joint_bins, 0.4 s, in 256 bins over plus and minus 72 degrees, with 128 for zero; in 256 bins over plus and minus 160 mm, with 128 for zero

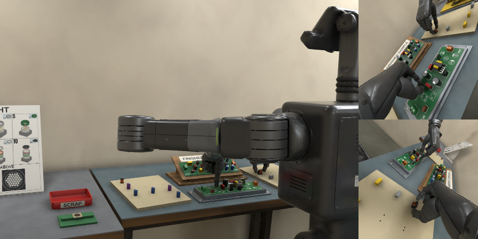R joints 86 31 -87 57 121 -75 -79, 576 -160 833, 0 0 -100, -14 99 0, 15, tips 15 26 124, 15 68 126, 7 44 74, -10 40 66, -22 39 59. L joints 87 46 -95 119 46 -57 58, 470 93 839, 4 -4 -100, -88 47 -5, 0, tips 16 -36 124, 16 -56 125, 6 -45 63, -10 -43 56, -22 -42 51. Torso joints 233. Camera -658 727 1301, 90 -38 -19, -38 -92 6

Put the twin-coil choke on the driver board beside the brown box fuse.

128 128 128 128 128 128 128 40 128 128 128 128 128 128 128 128 128 128 128 128 128 128 128 127 128 128 128 127 128 128 0 128 128 128 128 128 128 128 128 128 128 128 128 128 128 128 128
